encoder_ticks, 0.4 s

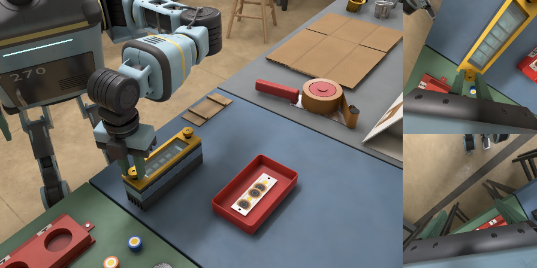R joints 140 47 -86 127 -72 96 -99, 394 -177 157, 0 0 -100, 0 100 0, 110. L joints 129 24 -88 83 -86 95 -162, 577 111 105, 0 0 -100, 67 74 0, 25. Torso joints 300. Base. Camera 1181 37 715, -70 27 -66, 40 91 -5
3642,2582,1066,3493,1232,3135,926,110,3518,2319,1050,2994,1072,3129,200,25,300,0,0,2048

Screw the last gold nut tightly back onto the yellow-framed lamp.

3648,2581,1070,3492,1238,3139,927,110,3535,2319,1033,2993,1089,3121,499,34,296,0,0,2048
